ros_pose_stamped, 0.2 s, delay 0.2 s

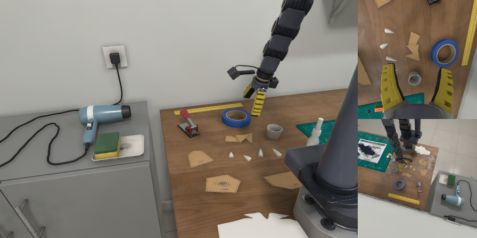R 320 68 99, 21 16 -96, 97 -15 18, 68. Camera -244 365 413, 85 -10 -51, -15 -99 -5
pose: {position: {x: 0.3196, y: 0.0681, z: 0.0991}, orientation: {x: 0.746, y: 0.652, z: 0.132, w: 0.007}}
gripper: {position: 0.0679}

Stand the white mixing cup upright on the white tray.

pose: {position: {x: 0.3244, y: -0.0040, z: 0.0801}, orientation: {x: 0.828, y: 0.543, z: 0.130, w: -0.047}}
gripper: {position: 0.0672}
